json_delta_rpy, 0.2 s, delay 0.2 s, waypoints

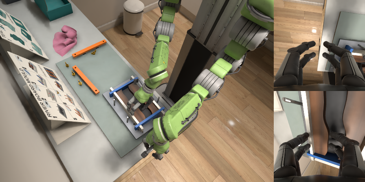R 475 54 894, 38 -1 -93, -93 3 -38, 56, tips 18 -35 146, 18 36 147, -18 35 146, -18 -35 146. L 550 270 946, 0 0 -100, 8 -100 0, 20, tips 19 18 147, 18 -18 147, -18 -18 146, -18 17 146. Base. Camera 794 357 1789, -37 -37 -85, -78 62 7

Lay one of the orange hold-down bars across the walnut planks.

{"right": {"position": {"x": 1.9, "y": -9.6, "z": 19.1}, "rotation": {"roll": 0.0, "pitch": 0.1, "yaw": 0.0}, "grip": 0.39, "thumb": {"thumb_x": 0.0, "thumb_y": 5.5, "thumb_z": 0.0}, "index": {"index_x": 0.0, "index_y": -5.5, "index_z": 0.0}, "middle": {"middle_x": 0.0, "middle_y": -4.4, "middle_z": 0.0}, "ring": {"ring_x": 0.0, "ring_y": 5.0, "ring_z": 0.0}}, "left": {"position": {"x": -0.6, "y": -0.2, "z": 0.3}, "thumb": {"thumb_x": 0.0, "thumb_y": -0.1, "thumb_z": -0.8}, "index": {"index_x": 0.0, "index_y": 0.1, "index_z": 0.0}, "middle": {"middle_x": 0.0, "middle_y": 0.2, "middle_z": -0.1}, "ring": {"ring_x": 0.0, "ring_y": 0.3, "ring_z": 0.1}}, "base": {"forward": 0.2, "left": 0.3, "turn_left": 0.0}}
